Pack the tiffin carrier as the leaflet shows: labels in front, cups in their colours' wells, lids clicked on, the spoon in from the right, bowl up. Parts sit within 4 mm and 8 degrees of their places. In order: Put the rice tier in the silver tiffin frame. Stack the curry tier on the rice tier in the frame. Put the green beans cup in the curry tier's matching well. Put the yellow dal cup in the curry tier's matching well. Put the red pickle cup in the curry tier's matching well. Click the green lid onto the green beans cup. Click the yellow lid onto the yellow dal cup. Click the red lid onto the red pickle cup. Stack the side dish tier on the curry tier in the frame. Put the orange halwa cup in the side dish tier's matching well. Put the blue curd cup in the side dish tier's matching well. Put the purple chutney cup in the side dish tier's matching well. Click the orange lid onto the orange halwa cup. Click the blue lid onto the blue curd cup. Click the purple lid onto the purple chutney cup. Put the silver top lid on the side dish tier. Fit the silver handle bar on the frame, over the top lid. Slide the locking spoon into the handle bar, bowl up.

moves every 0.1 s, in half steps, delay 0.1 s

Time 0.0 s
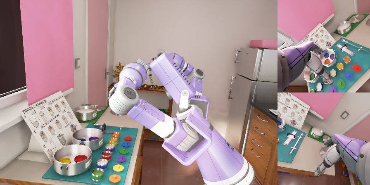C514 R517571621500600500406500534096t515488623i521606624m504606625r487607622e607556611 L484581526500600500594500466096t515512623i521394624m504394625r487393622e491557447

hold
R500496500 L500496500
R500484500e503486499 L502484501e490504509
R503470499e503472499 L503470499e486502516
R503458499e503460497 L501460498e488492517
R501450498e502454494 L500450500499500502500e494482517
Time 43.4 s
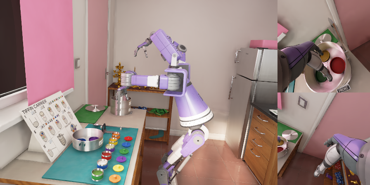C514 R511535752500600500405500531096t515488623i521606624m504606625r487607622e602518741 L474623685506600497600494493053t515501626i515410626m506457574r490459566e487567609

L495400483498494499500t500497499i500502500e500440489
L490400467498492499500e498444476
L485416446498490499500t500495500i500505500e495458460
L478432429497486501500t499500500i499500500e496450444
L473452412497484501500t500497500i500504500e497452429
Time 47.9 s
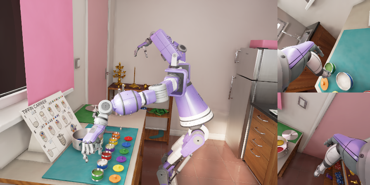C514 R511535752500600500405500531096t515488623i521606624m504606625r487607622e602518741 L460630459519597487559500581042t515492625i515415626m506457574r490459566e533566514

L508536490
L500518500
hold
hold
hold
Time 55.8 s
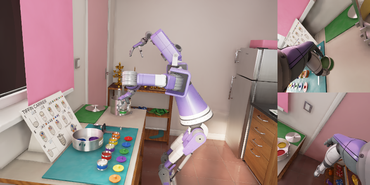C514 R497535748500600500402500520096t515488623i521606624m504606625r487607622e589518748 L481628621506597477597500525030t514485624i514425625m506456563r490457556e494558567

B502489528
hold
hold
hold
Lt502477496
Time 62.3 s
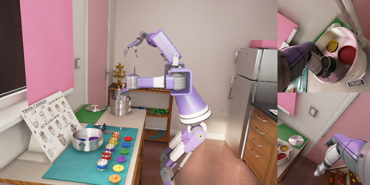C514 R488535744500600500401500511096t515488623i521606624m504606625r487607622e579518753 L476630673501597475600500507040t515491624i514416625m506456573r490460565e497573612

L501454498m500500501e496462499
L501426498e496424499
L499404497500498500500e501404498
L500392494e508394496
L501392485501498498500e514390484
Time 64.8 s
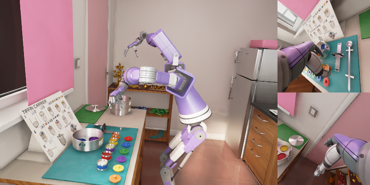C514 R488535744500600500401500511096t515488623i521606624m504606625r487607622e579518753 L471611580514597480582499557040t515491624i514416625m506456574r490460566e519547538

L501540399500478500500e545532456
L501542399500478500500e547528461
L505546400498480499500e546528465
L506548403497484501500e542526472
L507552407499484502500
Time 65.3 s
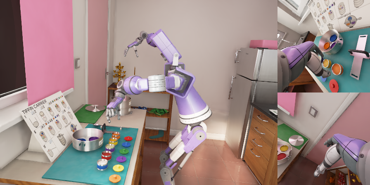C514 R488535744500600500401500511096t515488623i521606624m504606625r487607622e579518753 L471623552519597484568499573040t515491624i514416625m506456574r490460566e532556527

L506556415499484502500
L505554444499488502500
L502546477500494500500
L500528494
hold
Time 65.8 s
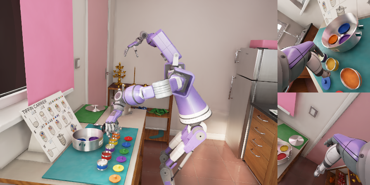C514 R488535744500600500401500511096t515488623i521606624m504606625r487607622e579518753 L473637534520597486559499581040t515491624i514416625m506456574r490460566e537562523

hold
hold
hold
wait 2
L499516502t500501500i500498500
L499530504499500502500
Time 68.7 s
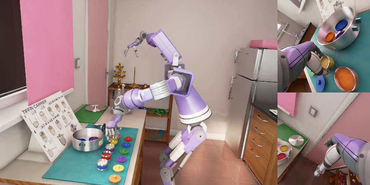C514 R488535744500600500401500511096t515488623i521606624m504606625r487607622e579518753 L472643534519597486559500581029t515484624i515423625m506456564r490458557e536563524

L494432542500528500500
L490430558500532500500
L487430574500536500500
L485434579499536497500
L482438583501536498500
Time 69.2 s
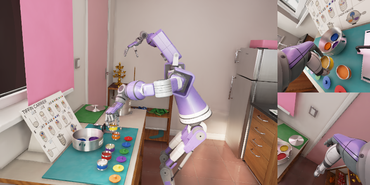C514 R488535744500600500401500511096t515488623i521606624m504606625r487607622e579518753 L470625547514597481577501563030t515484624i515423625m506455562r490457555e538560523

L479444584501536498500e468470519
L476446587500538500500e464468525
L474450586500536500500e462470529
L471456589500536500500e459472532
L468462593500536500500e458472536
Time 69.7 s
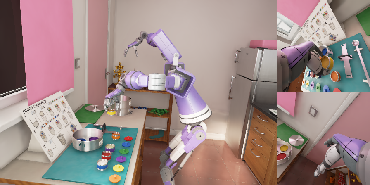C514 R488535744500600500401500511096t515488623i521606624m504606625r487607622e579518753 L464609570508597477594500533030t515484624i515423625m506455562r490457555e529552529

L467464594502536501500e455474544
L467468594503536499500e457478544
L465472594502538501500e461478546
L467478594500538500500
L470482593500536500500
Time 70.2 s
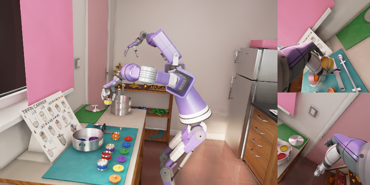C514 R488535744500600500401500511096t515488623i521606624m504606625r487607622e579518753 L455600595500597476600500499030t515484624i515423625m506455562r490457555e517545541

L470484593502536501500
L473490594502536501500e468490550
L475492595502536501500
L480496593500536500500
L487502593500538500500
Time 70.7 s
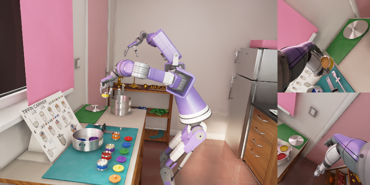C514 R488535744500600500401500511096t515488623i521606624m504606625r487607622e579518753 L446596621492597477594500466030t515484624i515423625m506455562r490457555e507543556

L492504590501536503500e477506549
L499508589502536501500e478506550
L505512589502536501500e480508550
L513516589502536501500e483508549
L520520588500536500500
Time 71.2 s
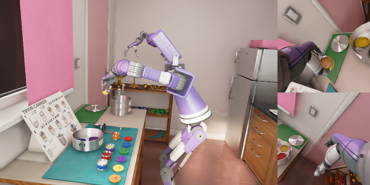C514 R488535744500600500401500511096t515488623i521606624m504606625r487607622e579518753 L445598647485597481576499435030t515484624i515423625m506455562r490457555e500544571

L525522585500536500500
L532528583502536501500
L537530581502536501500
L541536576500536500500e491524544
L544540575500538500500e493524544
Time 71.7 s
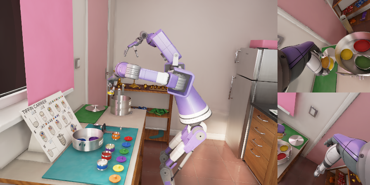C514 R488535744500600500401500511096t515488623i521606624m504606625r487607622e579518753 L452605671479597487550499413030t515484624i515423625m506455562r490457555e496550584

L536550559502532501500e494530534
L527566537502524501500e494540523
L513568517500516500500e497542509
L504558506e498534506
L502538501e499520502
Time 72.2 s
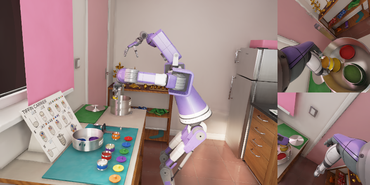C514 R488536744500600500401500511096t515488623i521606624m504606625r487607622e579518753 L460620684477597493525499403030t515484624i515423625m506455562r490457555e494559593

Le500508500
L500502500
hold
hold
hold
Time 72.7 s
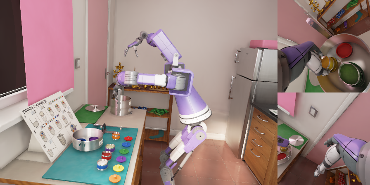C514 R488535744500600500401500511096t515488623i521606624m504606625r487607622e579518753 L461625685477597494525500403030t515484624i515423625m506455562r490457555e494562593

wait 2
L500502500
L500506500
L500510500502500501500
L500510500
L498510499
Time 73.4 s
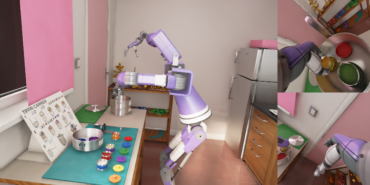C514 R488535744500600500401500511096t515488623i521606624m504606625r487607622e579518753 L461627685476597494525500403030t515484624i515423625m506455562r490457555e494563593

L498510499
L500510500
L502510501
L502510501
L500512500
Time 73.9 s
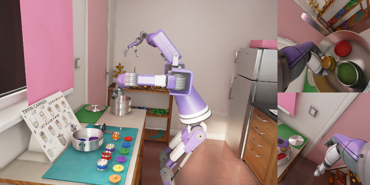C514 R488535744500600500401500511096t515488623i521606624m504606625r487607622e579518753 L460630685476597494525501403030t515484624i515423625m506455562r490457555e494564593

L500500500
hold
hold
hold
hold
hold
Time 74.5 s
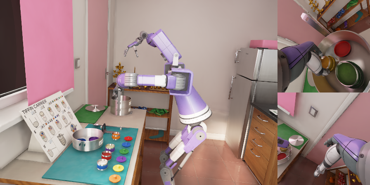C514 R488535744500600500401500511096t515488623i521606624m504606625r487607622e579518753 L460630685476597495525501403031t515485624i515422625m506455562r490457555e494565593

Lt502483497i502516497
Lt500494500i500506500
Lt500501500i500499500
Lt500501500i500499500
Lt500501500i500498500
Lt500502500i500498500
Lt500505500i500495500m500500502r500501502
Lt500504500i500496500m500501506r500501505
Lm500502507r500501505
Lm500501507r500501505
Lt501500500m500500506r500501505
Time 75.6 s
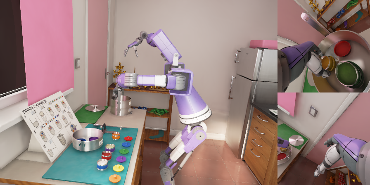C514 R488535744500600500401500511096t515488623i521606624m504606625r487607622e579518753 L460630685476597494525500403039t514491624i515417625m506456568r490458559e494565593

Lr500501505
L500496500
L500476500m500500501
L498454499500498500500
L496440494501490498500
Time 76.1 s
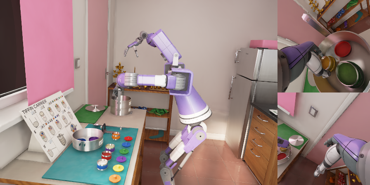C514 R488535744500600500401500511096t515488623i521606624m504606625r487607622e579518753 L460628685476597494525500403039t515491624i515416625m506457574r490459566e494564593

L492434487501482498500
L483442477501474496500e503458491
L476450466501466496500e503464484
L472456458501464496500e504468482
L472458454501464496500
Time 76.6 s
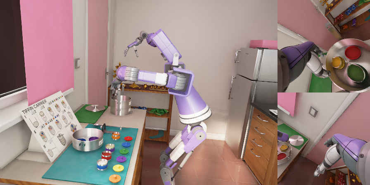C514 R488535744500600500401500511096t515488623i521606624m504606625r487607622e579518753 L457612680480598491543501410039t515491624i515416625m506457574r490459566e495554590

L472458454501464496500
L471462450501462496500
L471462450503464497500
L472462448503464497500
L474464446501464498500
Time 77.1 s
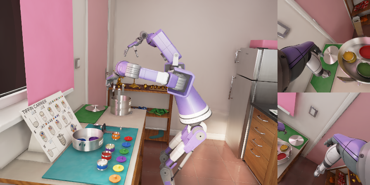C514 R488535744500600500401500511096t515488623i521606624m504606625r487607622e579518753 L449601666487598488572501430039t515491624i515416625m506457574r490459566e497548583

L473466444501464498500
L476466443503464499500e508478477
L476468441503462497500e511476481
L479470440503464499500e511476481
L478472437503464499500
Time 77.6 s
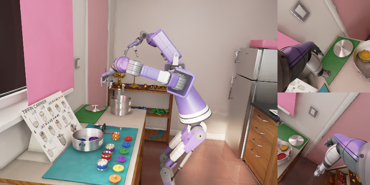C514 R488535744500600500401500511096t515488623i521606624m504606625r487607622e579518753 L443591651494599487591500458039t515491624i515416625m506457574r490459566e499542577

L480470436504464499500
L483476435504464499500
L484478431503464499500
L486480430503462499500
L489482428504462499500e513488475
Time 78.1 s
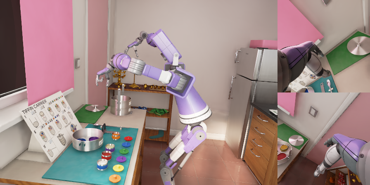C514 R488535744500600500401500511096t515488623i521606624m504606625r487607622e579518753 L438584633499599490600500492039t515491624i515416625m506457574r490459566e502539570

L493484428504464501500e517486470
L495486422502464501500
L495490422504464501500
L497496423504464501500
L501496420504464501500
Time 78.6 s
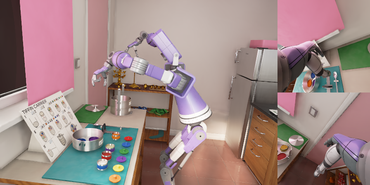C514 R488535744500600500401500511096t515488623i521606624m504606625r487607622e579518753 L436580612501600494596500527039t515491624i515416625m506457574r490459566e506537562

L503498418504464501500e521498465
L506500424502466501500
L506500453500480500500
L501502485500494500500
hold
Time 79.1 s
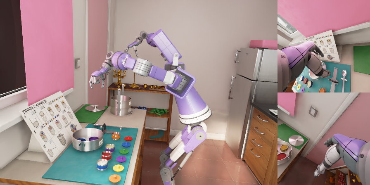C514 R488535744500600500401500511096t515488623i521606624m504606625r487607622e579518753 L437580593501600498584500554039t515491624i515416625m506457574r490459566e510538553

L499500502
L502500494500498500500
L504504463502484501500
L509508431503470503500
L513512415503464503500
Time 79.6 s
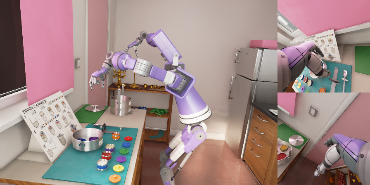C514 R488535744500600500401500511096t515488623i521606624m504606625r487607622e579518753 L437580590501600499581500558039t515491624i515416625m506457574r490459566e511538552

L513514414503464503500e526510462
L516518412503464503500e528508463
L520520414503462503500
L521524414501462503500
L521528416501464503500
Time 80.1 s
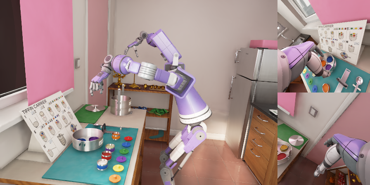C514 R488535744500600500401500511096t515488623i521606624m504606625r487607622e579518753 L441585567497600502557500582039t515491624i515416625m506457574r490459566e518542541

L523532417501464504500
L525534416501464504500
L526538420501464504500e529518472
L526542420501464504500e528518474
L527542423501464504500e525520477
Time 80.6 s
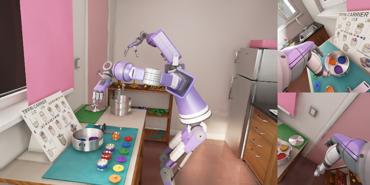C514 R488535744500600500401500511096t515488623i521606624m504606625r487607622e579518753 L448594544493600502525500597039t515491624i515416625m506457574r490459566e525548533

L529546423501464504500
L531550424500464506500
L530552426498464506500
L531554428498462506500
L531556428499462504500
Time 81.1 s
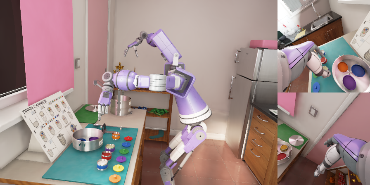C514 R488535744500600500401500511096t515488623i521606624m504606625r487607622e579518753 L455607523488599499491500600039t515491624i515416625m506457574r490459566e532555527

L531558430499464504500
L531560435498464506500
L531558441498464506500
L531560441496464505500e500512500
L526560450496466505500
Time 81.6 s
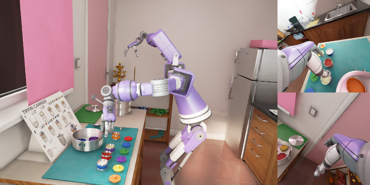C514 R488535744500600500401500511096t515488623i521606624m504606625r487607622e579518753 L464623504484599493457500590039t515491624i515416625m506457574r490459566e534561525

L521556459497468503500
L512550477499478502500
L505542491499488502500
L501524498
hold
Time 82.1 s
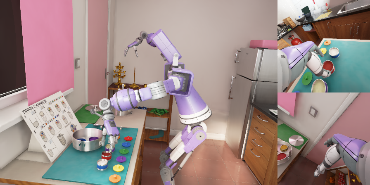C514 R488535744500600500401500511096t515488623i521606624m504606625r487607622e579518753 L469637495484598487437500578039t515491624i515416625m506457574r490459566e531565527

L499500502
hold
hold
hold
hold
L500516500t500501500i500498500
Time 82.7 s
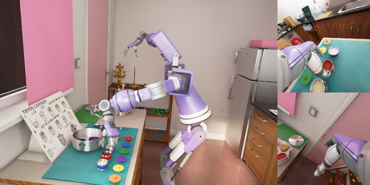C514 R488535744500600500401500511096t515488623i521606624m504606625r487607622e579518753 L469638495484598487437500578039t515491624i515416625m506457574r490459566e530565527

L499532502
L499536502
L500530500
L500516500
hold
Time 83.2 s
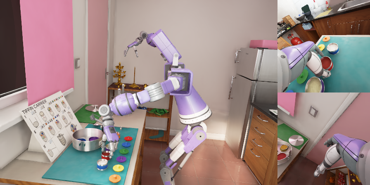C514 R488535744500600500401500511096t515488623i521606624m504606625r487607622e579518753 L469645495484598487437500578041t515491624i515415625m506457574r490459566e529568529

L500500500
hold
Lt500497500i500503500
Lt500491500i500508500
Lt500499500i500501500
Lt500493500i500506500m500500499r500500499
Lt499500500i500502500m500500501r500500501
Lt500497500i500505500
